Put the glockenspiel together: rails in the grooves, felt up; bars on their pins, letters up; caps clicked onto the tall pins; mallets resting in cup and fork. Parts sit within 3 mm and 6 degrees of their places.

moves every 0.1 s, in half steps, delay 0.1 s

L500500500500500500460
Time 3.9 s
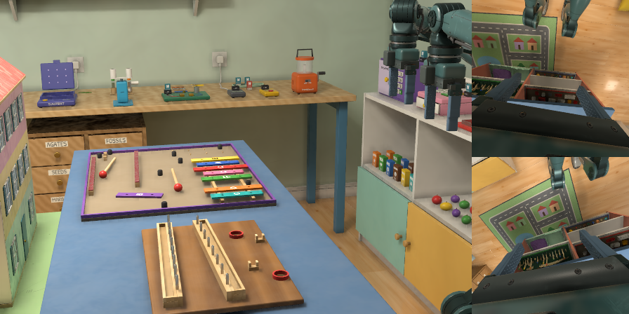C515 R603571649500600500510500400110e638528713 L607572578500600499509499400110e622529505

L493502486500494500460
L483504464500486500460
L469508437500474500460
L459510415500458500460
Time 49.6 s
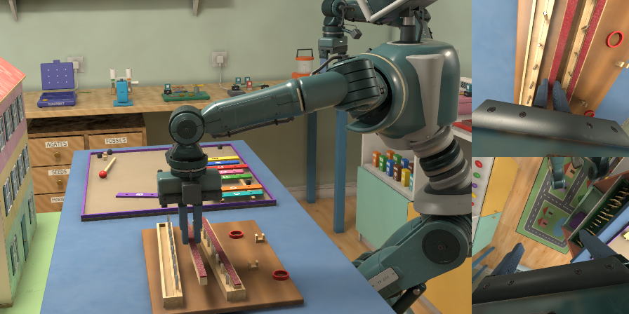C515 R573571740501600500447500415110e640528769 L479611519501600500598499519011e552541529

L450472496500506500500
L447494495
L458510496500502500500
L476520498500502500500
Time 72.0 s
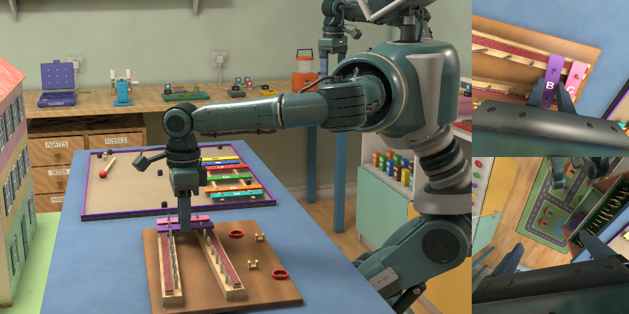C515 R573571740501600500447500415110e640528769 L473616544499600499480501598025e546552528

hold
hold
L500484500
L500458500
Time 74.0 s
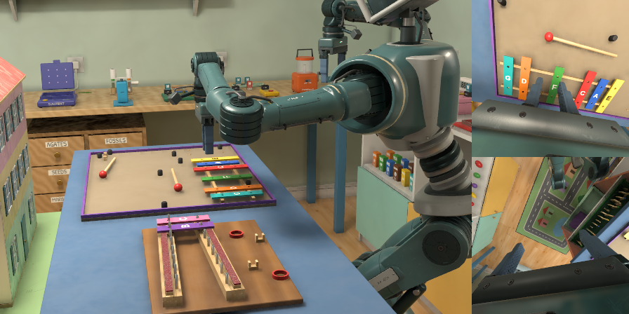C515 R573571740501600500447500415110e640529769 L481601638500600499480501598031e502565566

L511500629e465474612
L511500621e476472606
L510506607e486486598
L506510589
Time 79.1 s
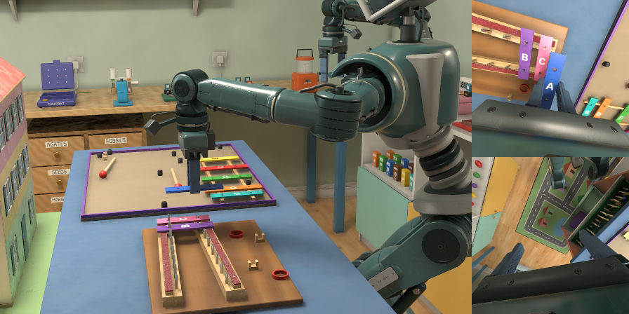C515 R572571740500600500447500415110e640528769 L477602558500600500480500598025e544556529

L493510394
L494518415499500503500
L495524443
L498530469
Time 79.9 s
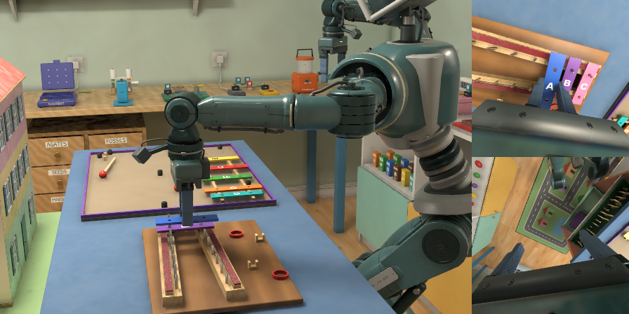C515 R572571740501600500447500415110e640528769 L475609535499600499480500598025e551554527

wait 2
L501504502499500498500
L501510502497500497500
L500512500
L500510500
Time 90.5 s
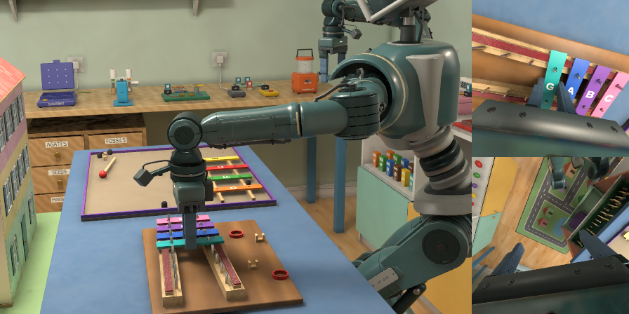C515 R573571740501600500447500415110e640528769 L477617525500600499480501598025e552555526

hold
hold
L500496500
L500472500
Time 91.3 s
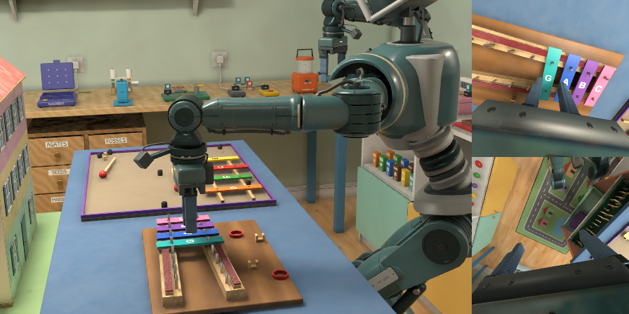C515 R573571740501600500447500415110e640528769 L478607528500600499480501598031e553553526

L514480624e484506503
L515496634
L516500636502500499500
L519502638
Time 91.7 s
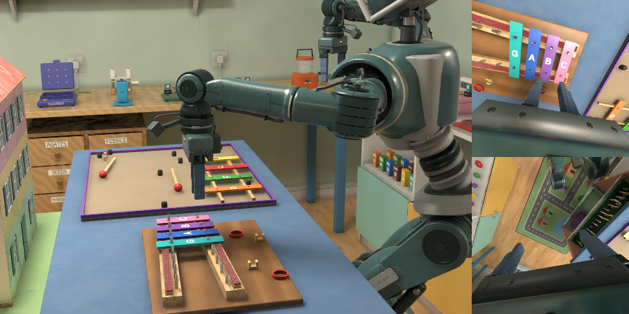C515 R572571740501600500447500415110e640528769 L481601556499600498480502598031e549554527

L517500638
L516500636
L515502634
L518502636503500497500
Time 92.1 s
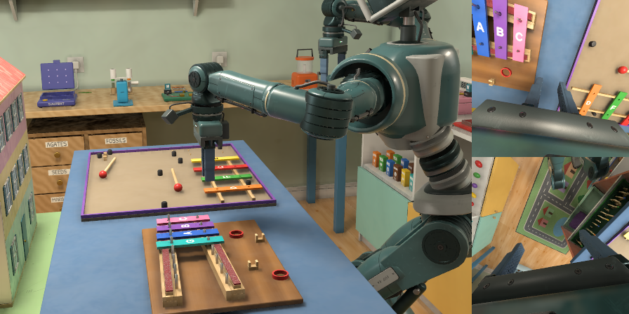C515 R573571740501600500447500415110e640528769 L484601586499600498480502598031e534556533

L518500636
L517500634
L515500633e407516586
L515500626e417510590
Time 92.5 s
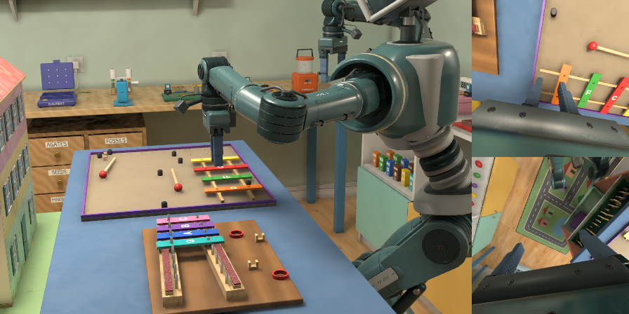C515 R572571740501600500447500415110e640528769 L488601615500600499480501598031e513561549

L513502616
L513508597
L510512577
L507520550
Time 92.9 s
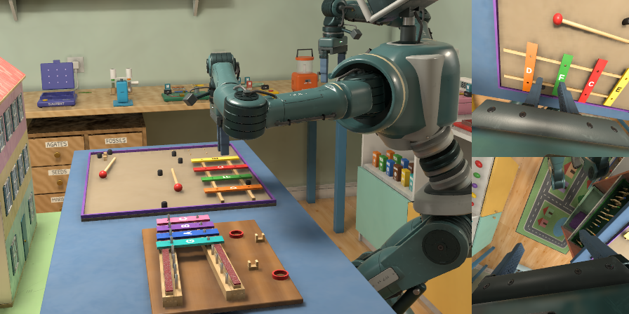C515 R573571740501600500447500415110e640528769 L490602636500600499480501598031e503562564

L503526527
L501518510
hold
hold
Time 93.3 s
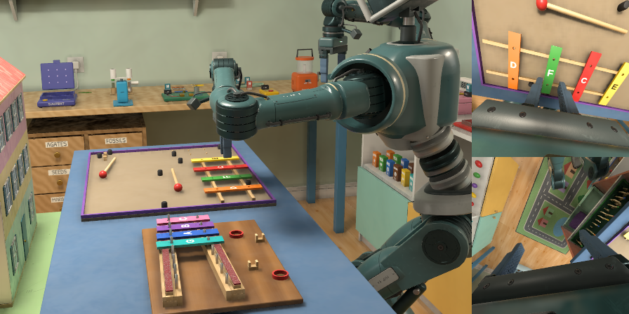C515 R572571740501600500447500415110e640528769 L491606643500600500480500598031e499564570

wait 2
L499524498500500500507
L497550499501500502500
L498562501
L500558500
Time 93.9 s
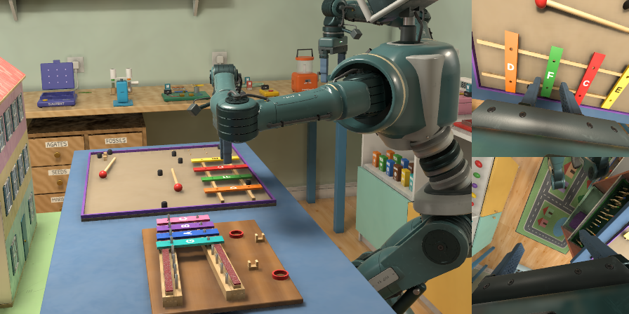C515 R572571740501600500447500415110e640528769 L491613643500600500480500598038e500567569

L500546500498500501500
L500532500
L500518500
L500506500
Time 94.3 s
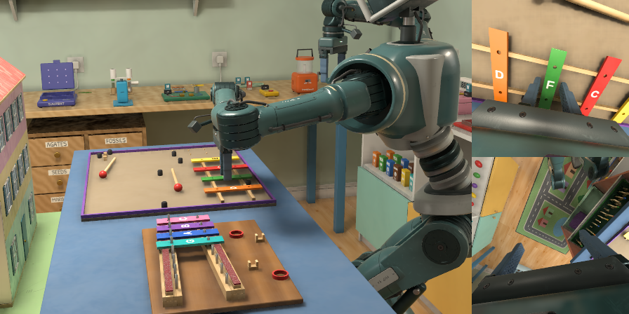C515 R572571740501600500447500415110e640528769 L491622643499600499480500598038e501570569

hold
hold
hold
L500500500500500500462
hold
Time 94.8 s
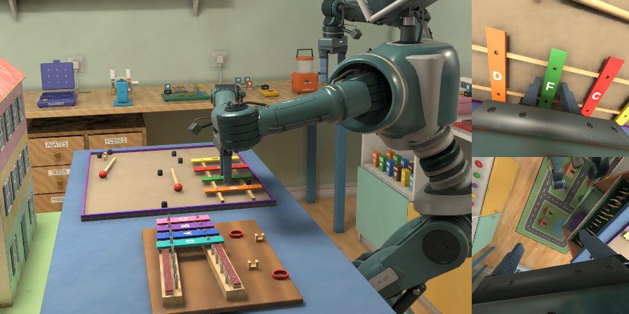C515 R573571740501600500447500415110e640528769 L491622643499600500480500598034e501570569

hold
hold
hold
hold
L500486500
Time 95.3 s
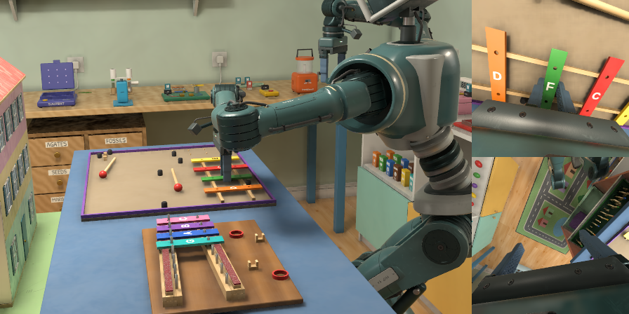C515 R573571740501600500447500415110e640528769 L491622643499600500480500598025e501570569

L500460500
L499432485
L497412461
L494420428
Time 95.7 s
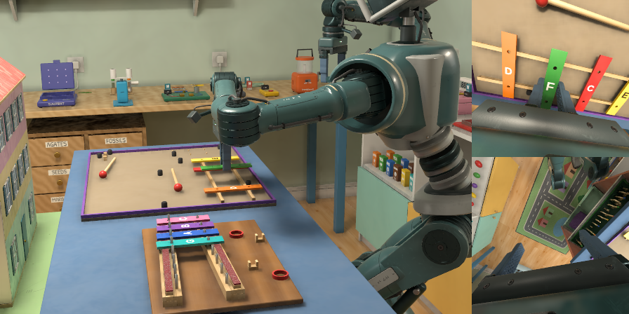C515 R572571740501600500447500415110e640528769 L491612641499600500480500598025e501567568

L491450395
L487478373
L485494367
L485500367500500500500
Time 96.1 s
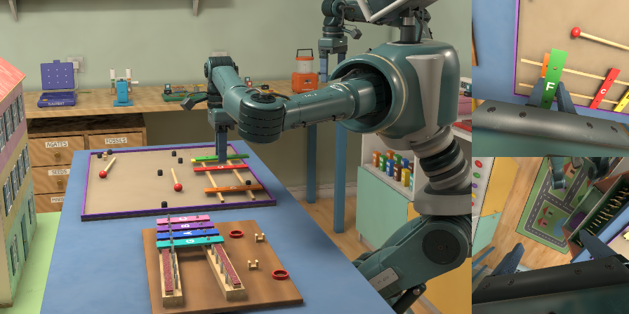C515 R572571740501600500447500415110e640528769 L489602618499600500480500598025e511562551

L487500367
L487500365
L487500367e590486449
L485500367
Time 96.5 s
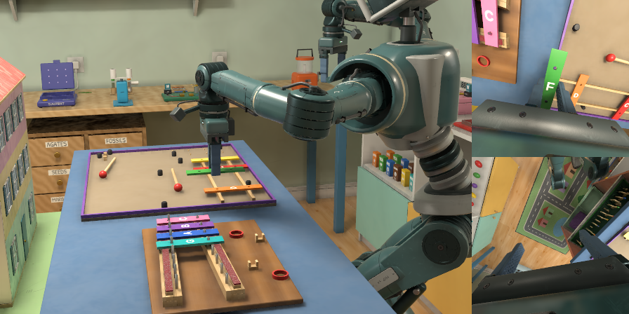C515 R573571740501600500447500415110e640528769 L486602589500600500480500598025e533556534

L485500367
L487500365
L487500365
L487500367e541498490
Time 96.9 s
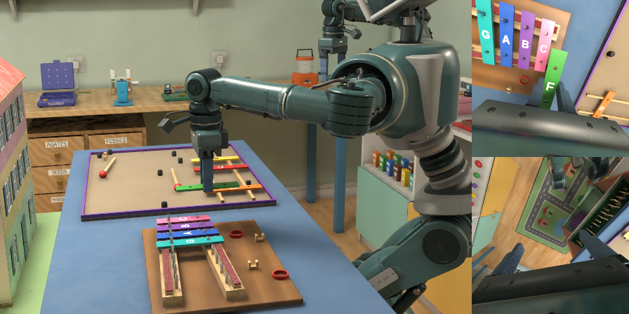C515 R573571740500600500447500415110e640528769 L483602557500600500480500598025e552553527

L487500367e530500494
L487502371e516502497
L486504380e502502499
L487510396
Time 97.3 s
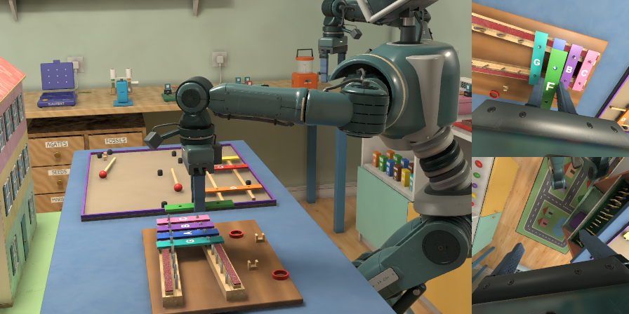C515 R573571740500600500447500415110e640529769 L481602532500600500480500598025e556553526

L490518417
L493524443
L494530470
L497526491498500501500
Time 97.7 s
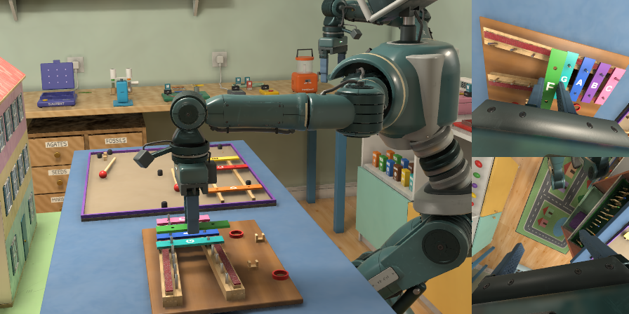C515 R572571740500600500447500415110e640528769 L479606516500600500480500598025e554553526

hold
L500502500
hold
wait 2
L500504500498500501500
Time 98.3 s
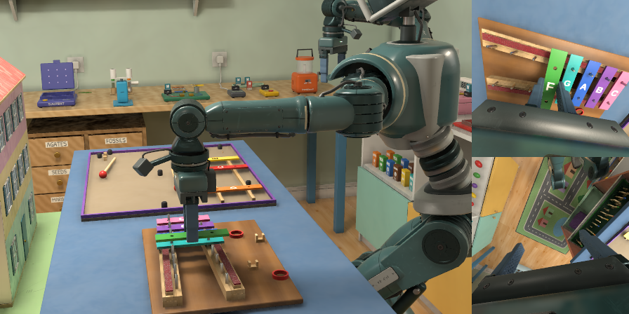C515 R572571740501600500447500415110e640528769 L479609515500600499480501598025e554554526

L500510500
L499510498
L500510500
L500510500
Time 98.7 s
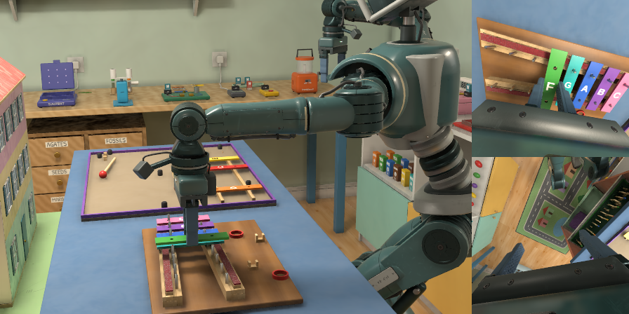C515 R572571740501600500447500415110e640528769 L479611515499600498480501598025e554554526

L500508500
L500508500
L500510500
L500510500
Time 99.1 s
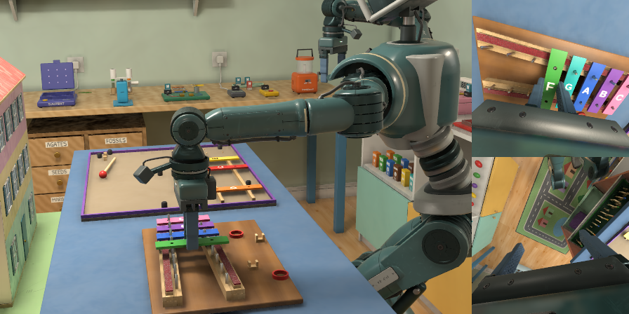C515 R573571740501600500447500415110e640528769 L479613515500600498480501598025e554554526

L500510500
L500510500
L500510500
L500510500
